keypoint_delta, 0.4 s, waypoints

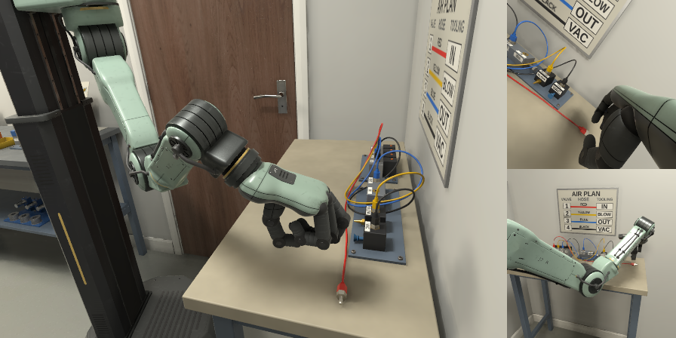R 64 331 434, 16 99 -4, 96 -16 -24, 14, tips 22 33 129, 23 80 131, 8 52 89, -14 48 80. Camera 411, -4 39 92, 100 9 0

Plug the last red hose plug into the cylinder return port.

R529535434483499528490504519t500500500i501500500m500500500r500500500
